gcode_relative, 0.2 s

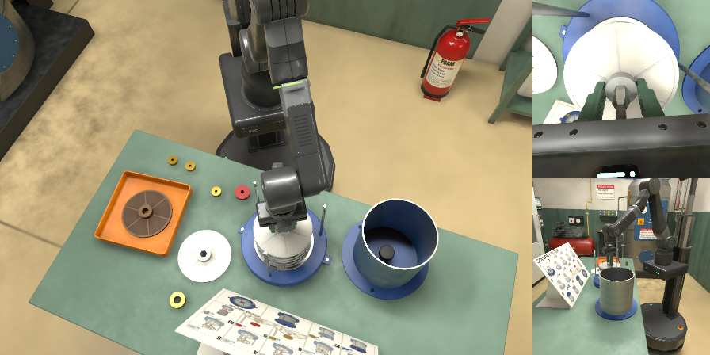R 539 -55 150, 0 0 -100, 5 100 0, 39. Base. Camera 917 -111 1170, -45 4 -89, 20 98 -6

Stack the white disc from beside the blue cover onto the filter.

G91 G1 X0.4 Y0.6 Z-0.6 A0.0 B0.0 C0.0 S56.5
